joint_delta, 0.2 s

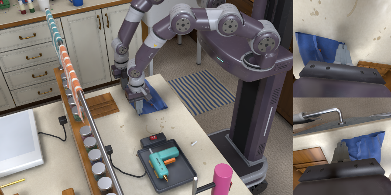R joints -2 49 31 68 0 31 -88, 518 -171 820, 0 0 -100, -100 -2 0, 2. L joints -21 61 13 72 0 34 -68, 512 17 820, 0 0 -100, 100 2 0, 2. Torso joints 737. Base. Camera 823 1033 1780, -25 -72 -64, -93 36 -4

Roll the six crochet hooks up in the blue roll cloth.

R499484502513500502501501 L500488501509500503500501 B500500500
